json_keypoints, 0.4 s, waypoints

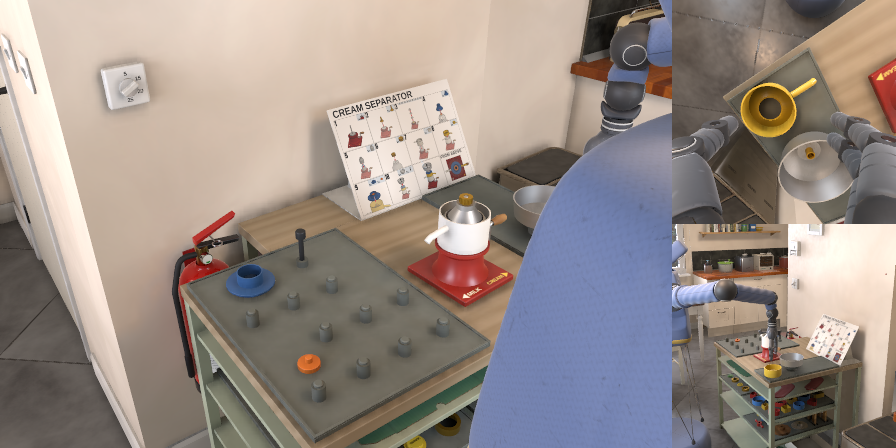R 630 -489 149, 1 1 -100, 40 91 1, 121, tips 0 -73 177, 15 71 178, -15 71 178. Base. Camera -288 521 849, 80 -33 -51, -39 -92 -3
{"arm": {"points": [629.4, -490.5, 268.7, 601.4, -553.7, 147.8, 658.7, -424.4, 149.7], "thumb": [0.0, -72.8, 176.7], "index": [15.2, 71.0, 178.1], "middle": [-15.2, 71.3, 178.2]}, "base": [0.0, 0.0, 0.000]}

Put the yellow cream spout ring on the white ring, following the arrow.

{"arm": {"points": [623.3, -517.4, 232.7, 600.9, -583.8, 112.4, 648.3, -450.6, 113.1], "thumb": [0.0, -73.0, 176.7], "index": [15.2, 71.4, 178.1], "middle": [-15.2, 71.2, 178.1]}, "base": [0.0, 0.3, 0.000]}
